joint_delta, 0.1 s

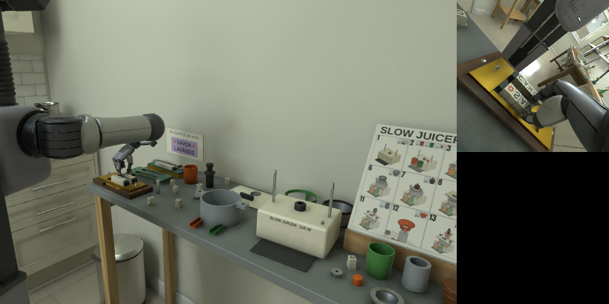R joints 87 22 81 68 -56 -94 -115, 468 -31 886, 1 0 -100, -93 37 -1, 7, tips 13 25 104, 13 52 105, 6 38 52, -8 36 47. Torso joints 766. Base. Camera -530 -792 1331, 91 30 -28, 32 -95 2

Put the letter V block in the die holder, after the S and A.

R500500500500500500500504t500497500i500503500m500500500r500500500 B500500500
